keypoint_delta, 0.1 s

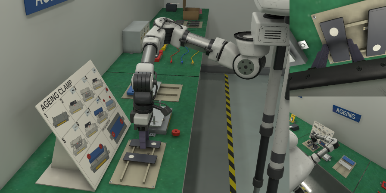R -12 631 1051, 1 100 0, -19 0 -98, 46. Base. Camera 657, -1 40 92, 100 2 0

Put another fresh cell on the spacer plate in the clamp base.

R500487500499500495501500505 B500500500
